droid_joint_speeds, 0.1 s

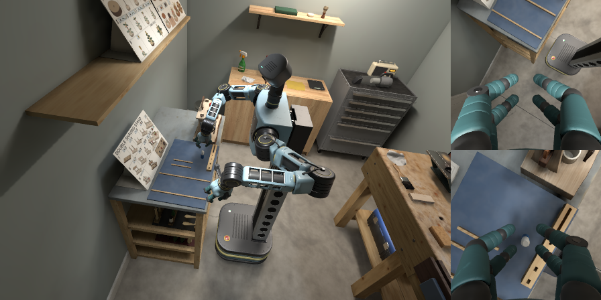R joints 69 33 -96 112 -125 97 55, 399 -137 123, 15 -31 -94, -89 -46 1, 29, tips 18 -23 131, 19 23 131, -19 23 131, -19 -22 131. L joints 74 135 -68 133 -59 75 -154, 264 421 340, 24 -26 -93, -87 -48 -9, 21, tips 19 18 131, 19 -19 131, -19 -19 131, -19 18 131. Torso joints 815. Base. Camera 249 1031 1155, 0 -74 -67, -99 -9 11

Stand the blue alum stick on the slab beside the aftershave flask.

[-0.01, -0.02, 0.00, -0.01, 0.00, 0.00, 0.00, 0.74, 0.000, 0.000, 0.000, 0.000, 0.000, 0.000, 0.000, 0.000, 0.000, 0.000, 0.000, 0.000, 0.00, -0.01, 0.00, -0.01, 0.00, 0.00, 0.00, 0.81, 0.000, 0.000, 0.000, 0.000, 0.000, 0.000, 0.000, 0.000, 0.000, 0.000, 0.000, 0.000, 0.000, 0.000, 0.000, 0.00]
